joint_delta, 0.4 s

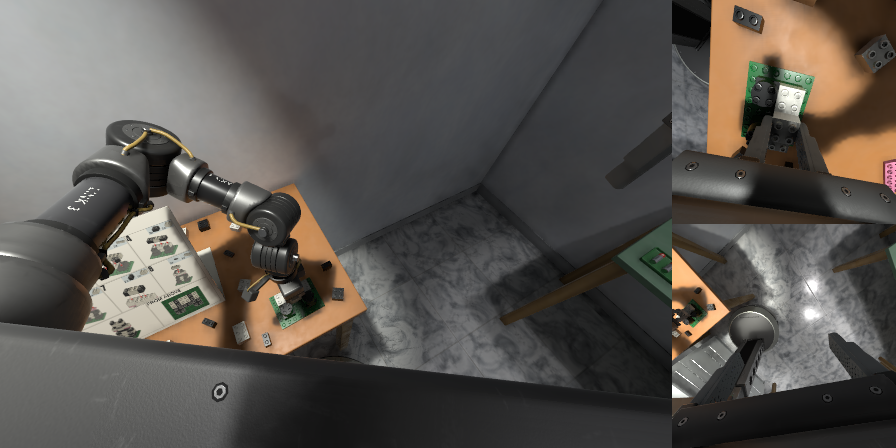R joints 159 47 -128 126 -81 44 147, 371 -350 521, 0 0 -100, 18 -98 0, 110. L joints 75 19 -115 119 -69 -27 133, 345 149 66, 0 0 -100, 81 58 0, 30. Torso joints 835. Camera 120 7 738, 55 6 -83, 10 -99 0

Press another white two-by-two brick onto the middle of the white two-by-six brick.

R499500499499500500498500 L494501500491504498489470
